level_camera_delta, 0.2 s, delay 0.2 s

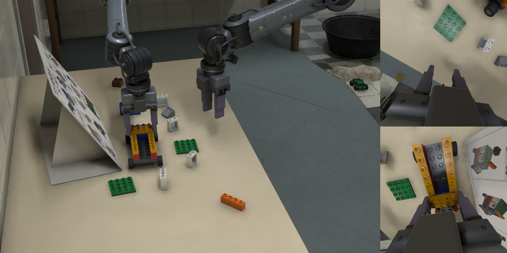R -161 862 1492, 0 100 0, -99 0 -14, 63. L 45 838 1551, 0 100 0, -59 0 80, 45. Base. Camera 925, -1 50 87, 100 3 0

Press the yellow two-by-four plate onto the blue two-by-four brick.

R500497499500500500488 L500500500 B500500500
